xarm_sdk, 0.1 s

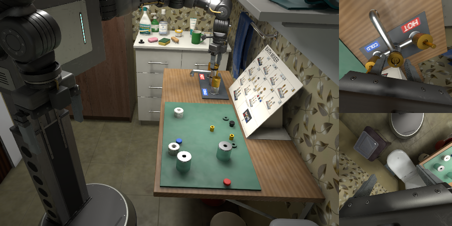R 350 -260 1210, 0 0 -100, 0 100 0, 110. L 429 700 1013, 0 0 -100, 26 97 0, 51. Base. Camera 740 -531 1561, -34 74 -58, 90 44 4
right.set_servo_cartesian([350.3, -259.6, 1210.2, 180.0, 0.0, 180.0])
right.set_gripper_position(850)
left.set_servo_cartesian([429.0, 700.4, 1013.1, 179.9, -0.1, 165.0])
left.set_gripper_position(395)
base.move(0.0, 0.0, 0.0)

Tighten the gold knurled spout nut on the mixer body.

right.set_servo_cartesian([350.4, -259.8, 1210.1, 180.0, 0.0, 180.0])
left.set_servo_cartesian([429.0, 700.7, 1012.9, 179.9, -0.1, 194.6])
